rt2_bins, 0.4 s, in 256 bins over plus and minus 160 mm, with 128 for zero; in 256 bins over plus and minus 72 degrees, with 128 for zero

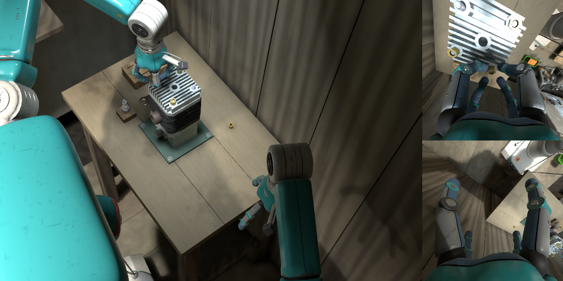R 453 -160 318, 0 0 -100, -1 100 0, 126, tips 0 -73 123, 72 0 123, 0 72 123, -72 0 123. L 388 310 245, 2 0 -100, -22 -98 -1, 26, tips 0 20 123, 20 0 123, 0 -20 123, -20 0 123. Base. Camera 94 -497 1399, 26 43 -86, 89 -45 4

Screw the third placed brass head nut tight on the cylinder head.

0 128 128 128 128 128 128 0 128 128 128 128 128 128 128 128 128 128 128 128 128 128 126 127 129 202 202 128 128 128 128 128 128 128 128 128 128 128 128 128 128 128
